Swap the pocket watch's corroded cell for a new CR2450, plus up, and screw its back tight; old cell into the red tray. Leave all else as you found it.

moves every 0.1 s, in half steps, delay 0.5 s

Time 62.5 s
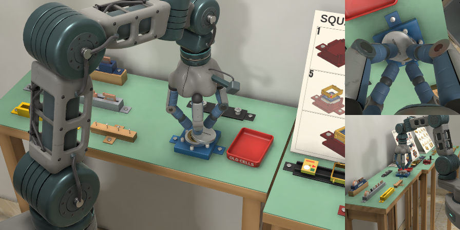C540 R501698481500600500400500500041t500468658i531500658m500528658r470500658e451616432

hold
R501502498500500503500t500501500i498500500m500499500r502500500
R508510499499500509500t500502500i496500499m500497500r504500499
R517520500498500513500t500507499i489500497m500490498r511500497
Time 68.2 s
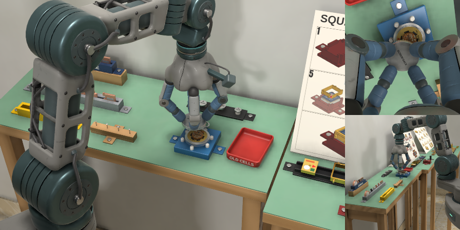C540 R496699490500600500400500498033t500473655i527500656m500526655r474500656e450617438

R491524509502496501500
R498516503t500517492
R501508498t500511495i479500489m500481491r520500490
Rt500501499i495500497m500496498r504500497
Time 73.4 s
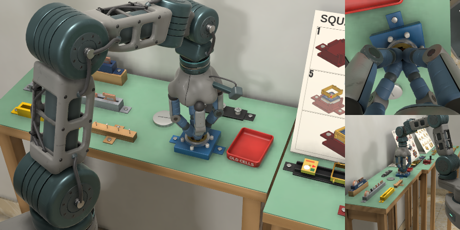C540 R501703481500600500401500488004t500488659i512500659m500511659r489500658e452616433

R500480500
R500472500
R500470500
R500472500t500506497i492500496m500492496r506500497
R500482500
hold
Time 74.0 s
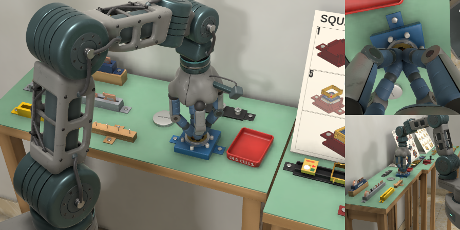C540 R501702481500600500401500488004t500489659i511500659m500511659r488500658e451616432

hold
R513500499
R530500496
R552502493
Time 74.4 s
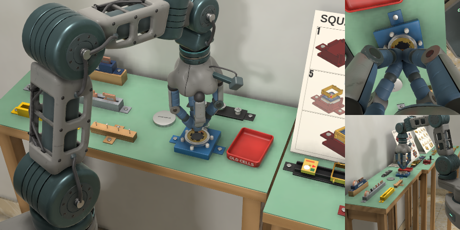C540 R501696481500600500401500488004t500489659i511500659m500511659r488500658e450616431

R570504488
R583506488
R584506486
R573508488
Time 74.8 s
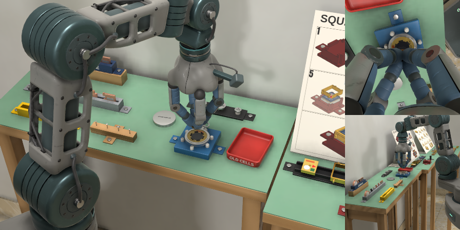C540 R502696481500600500401500488004t500489659i511500659m500511659r488500658e452616432

R557508492i491500496
R538510495t500507497i491500495m500491495r507500496
R522510496
hold
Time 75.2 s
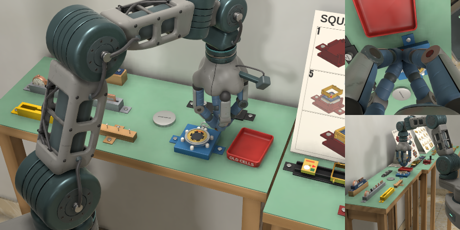C540 R518696479500600500401500488004t500489659i511500659m500511659r488500658e463621435

Ri490500495r508500496
Rm500490495
hold
R500500500
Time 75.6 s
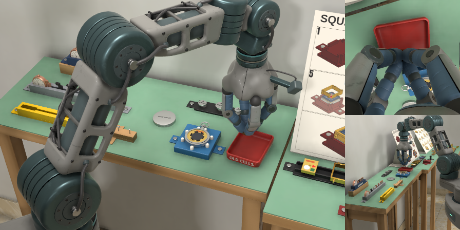C540 R528698477500600500401500488004t500489659i511500659m500511659r488500658e470624437

hold
R498506499
R496520495
R496532495
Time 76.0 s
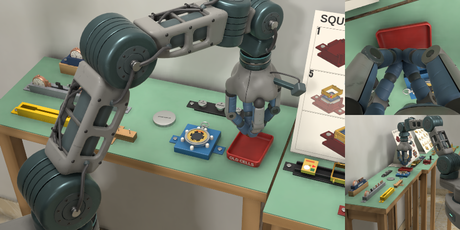C540 R529699477500600500401500488004t500489659i511500659m500511659r488500658e470624437

R497538498
R497536500
R498526499
R498514499t500506497i492500496m500492496r506500497
R500506500t500500498i499500497m500499497r500500498
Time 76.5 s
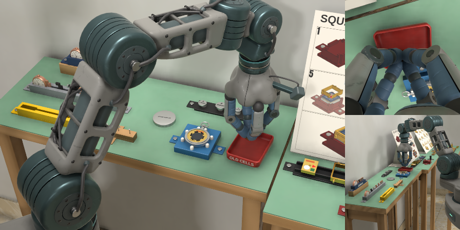C540 R529703476500600500401500488004t500489659i511500659m500511659r488500658e470624437

Rt500493498i506500498m500506498r494500499
R500502500t500491499i509500499m500509499r491500499
hold
hold
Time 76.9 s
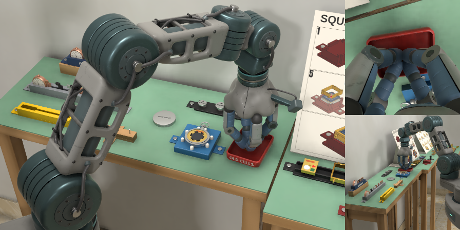C540 R528708476500600500401500488004t500489659i511500659m500512659r488500658e471625437

hold
hold
hold
hold
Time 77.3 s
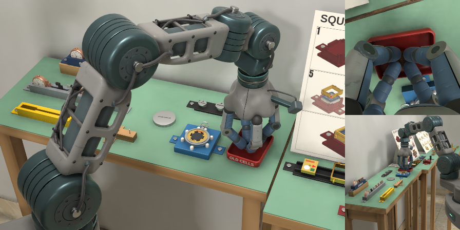C540 R528709476500600500401500488018t500481657i518500657m500518657r481500657e471625437

R498486503t500493500i507500500m500507500r493500500
R496472509
R488458531
R481452555
R474460577
R468474590
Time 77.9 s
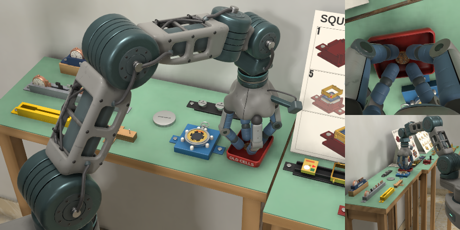C540 R528708476500600500401500488024t500479658i521500658m500521658r478500657e470625437

R467490594
R468498590
R474508575
R478512558
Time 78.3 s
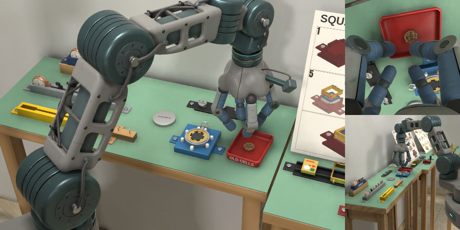C540 R525699487500600500401500488035t500473658i527500658m500527658r473500657e468625443

R486516537
R492514521
R499508509
R500502503
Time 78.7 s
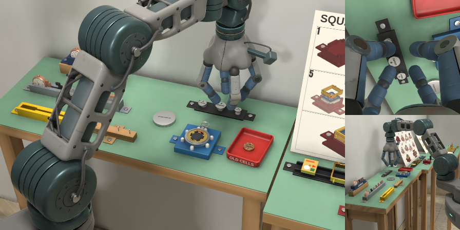C540 R518698506500600500401500488036t500473658i527500658m500527658r472500657e467630455

hold
hold
R498508496t500511500i489500500m500489500r511500500
R496516495
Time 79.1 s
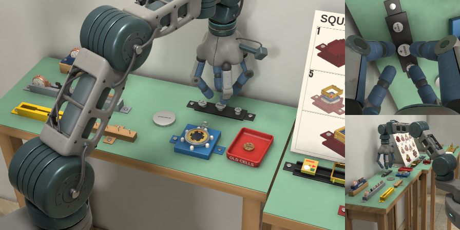C540 R516701511500600500401500488036t500473658i527500658m500527658r472500657e467632459

R496520495t500504499i497500499m500497499r503500500
R497520498t500505498i492500497m500492497r507500498
R497518498t500502500i497500500m500497500r503500500
R498512499t500504499i494500498m500494498r505500498
R500506500t500503499i496500498m500495498r504500498
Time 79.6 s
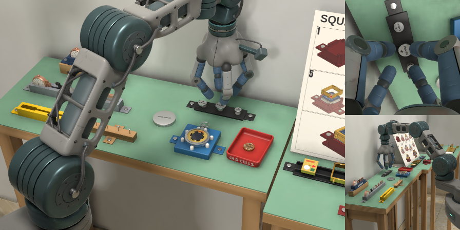C540 R516702511500600500401500488027t500477658i523500658m500524658r476500657e467631458

Rt500503499i495500498m500495498r504500498
Ri497500499
Rt500501501i501500502m500500502r500500502
Rt500502501i500500502m500500502
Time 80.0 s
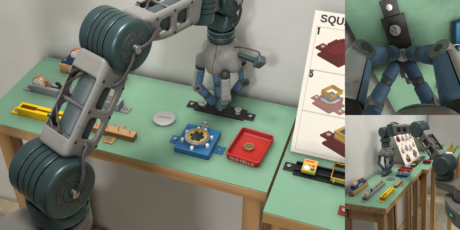C540 R515706510500600500401500488014t500484657i516500657m500516657r483500657e467631458

Rm500499502r500500502
Rt500504501i497500501m500497501r503500501
Rt500504500i496500500m500496500r504500500
Rt500505500i496500500m500495500r505500500
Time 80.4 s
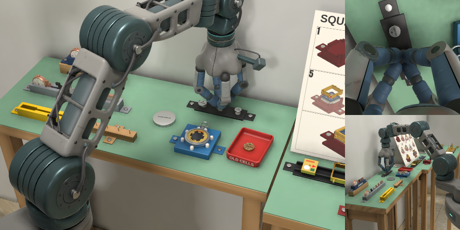C540 R515706510500600500401500488007t500486657i513500656m500513656r486500656e467631458

Rt500500499i494500500m500499500r506500500
Ri499500499m500499499
Rt500504498i496500498m500495498r503500498
Rt500508497i492500495m500490495r507500495
Rr507500495
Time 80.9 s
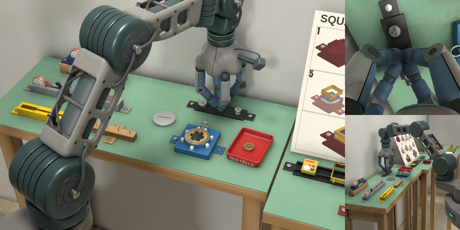C540 R515706510500600500401500488004t500489658i513500658m500512658r487500658e467631458

Rt500506497i493500496m500491496r507500496
Ri493500497m500492496r506500497
R500496500
R500492500t500506498
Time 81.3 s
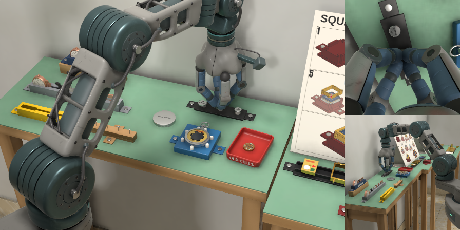C540 R515706510500600500401500488004t500488658i512500658m500512659r489500659e467631458

R500480500
R500472500
R500468500
R500472500
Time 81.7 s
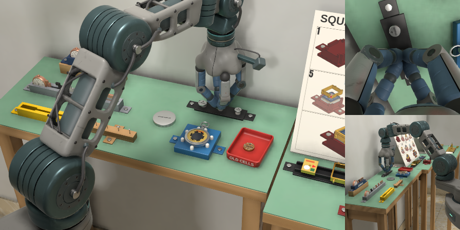C540 R515706510500600500401500488004t500489658i512500658m500512659r488500658e467631458

R500484500
R500494500
hold
hold
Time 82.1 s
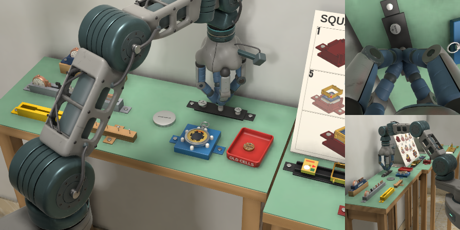C540 R515702510500600500401500488004t500489659i512500658m500512659r488500658e466631457

R495500487
R486498471
R473494449
R463494432
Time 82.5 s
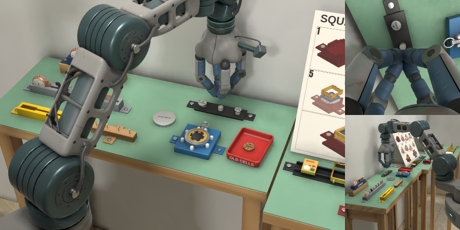C540 R515699510500600500401500488004t500489659i512500658m500512659r488500658e466631457

R458496418e464456423
R457498415t500506497i493500496m500491496r507500497
R463502425i492500496
R470504442t500507496m500490495r508500496
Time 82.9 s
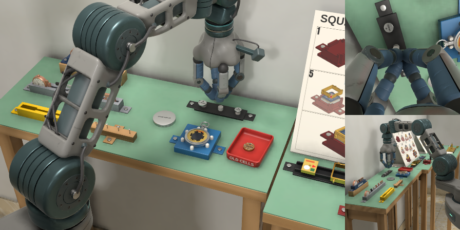C540 R512698504500600500401500488004t500489659i512500658m500512659r488500658e463626452

R479508463
R489508477t500506497m500491496r507500497
R494506491i494500497m500492496r506500497
hold
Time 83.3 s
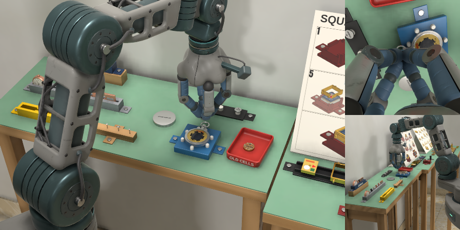C540 R504698487501600501401501488004t500489659i512500658m500512659r488500658e454618436

hold
R500510500
R500518500
R500518500
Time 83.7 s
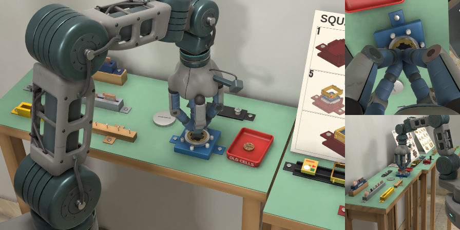C540 R501700481500600500401500488004t500489659i512500658m500512659r488500658e452616431

R500514500
Rt500502498i497500498m500496497r502500498
Rt500496499i503500499m500503499r496500499
Rt500492499i508500499m500508499r492500499
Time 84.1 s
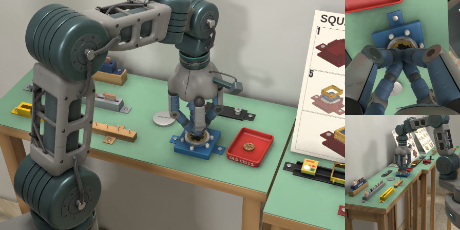C540 R501702481500600500401500488004t500489659i512500658m500512659r488500658e452616432

Rr492500500
R500500500t500494500
Rm500503500
Rt500499500
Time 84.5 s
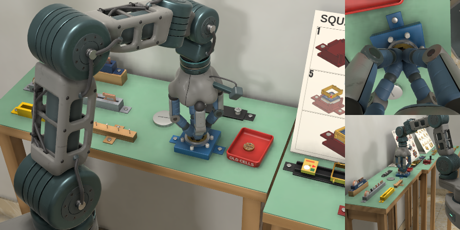C540 R501703481500600500401500488005t500488658i512500658m500512658r488500658e453616432

hold
hold
R500490500t500489500i512500500m500512500r489500500
R500480500t500488500r488500500
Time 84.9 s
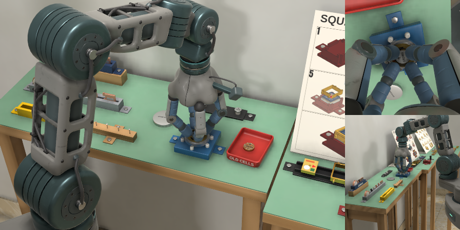C540 R501703481500600500401500488021t500480658i520500657m500520658r480500658e453616432

R500472500
R500472500
R500482500
hold
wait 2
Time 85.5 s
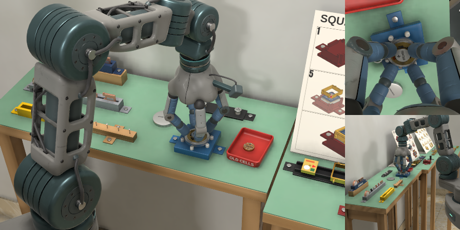C540 R501701481500600500401500488039t500470658i529500657m500529658r471500658e452616432

R490500510500498500500t500491500i509500500m500509500r491500500
R481500523500496500500
R465502542500494500500i508500500
R452504557500494500500m500504500
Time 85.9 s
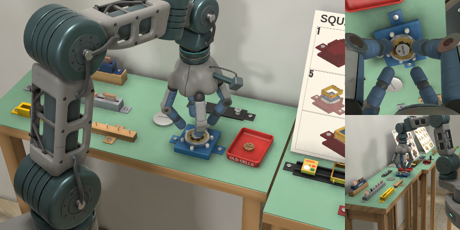C540 R501697481500600500401500488044t500468658i532500657m500532658r468500658e451616431

R445506567500494500500
R445510567500494500500
R454514558500494500500
R463516545500494500500
